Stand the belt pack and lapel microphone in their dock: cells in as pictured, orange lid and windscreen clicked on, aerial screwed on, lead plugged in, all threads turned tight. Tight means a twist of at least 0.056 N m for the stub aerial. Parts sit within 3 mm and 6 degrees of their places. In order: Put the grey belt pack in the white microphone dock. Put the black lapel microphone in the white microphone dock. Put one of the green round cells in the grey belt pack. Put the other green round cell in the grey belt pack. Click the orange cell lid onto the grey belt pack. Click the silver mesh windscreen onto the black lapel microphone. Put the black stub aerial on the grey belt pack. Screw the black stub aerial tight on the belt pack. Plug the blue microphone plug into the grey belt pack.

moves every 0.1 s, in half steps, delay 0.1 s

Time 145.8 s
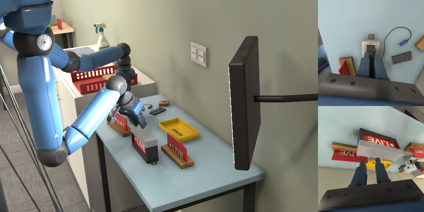C522 R474665603530587540419500559025e407649528 L449678727500600500599500517014e394614669

L500500500500606500500
L498500499500568500500
hold
L498500499500506500500
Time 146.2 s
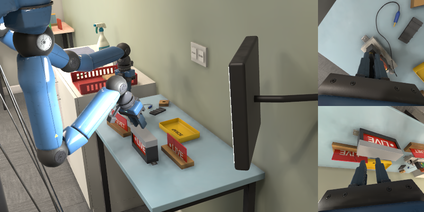C522 R474665603530587540419500559025e407649528 L449678727500600500587500450014e394614669

hold
hold
L500500500500502500517
hold
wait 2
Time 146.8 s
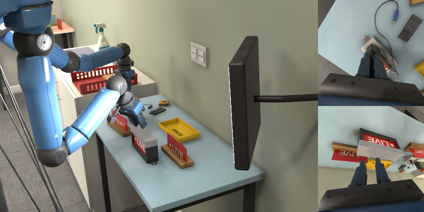C522 R474665603530587540419500559025e407649528 L449678727500600500586500449013e394614669

hold
hold
R502498501 L500494500
R517494511501502498500 L498474499
